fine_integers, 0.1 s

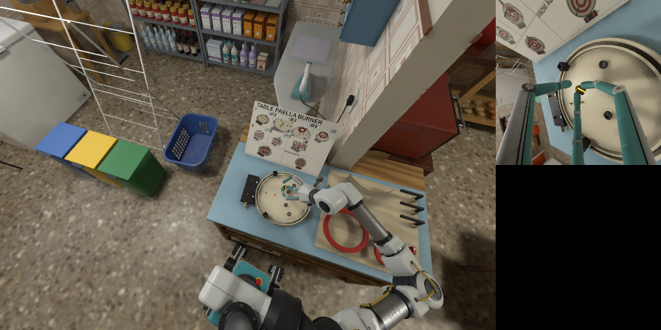R 520 40 883, 26 59 -77, -57 -55 -61, 19, tips 0 -22 199, 12 5 199, -13 4 199. Base. Camera 109 24 1797, 42 23 -88, 47 -88 0
51977,3962,88305,-22884,8582,-495,1948,0,-2234,19947,1186,492,19909,-1254,424,19939,0,0,0

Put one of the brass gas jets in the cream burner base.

49653,3730,87043,-21654,5579,-1768,475,0,-2212,19982,250,348,19617,-331,271,19602,2,7,0
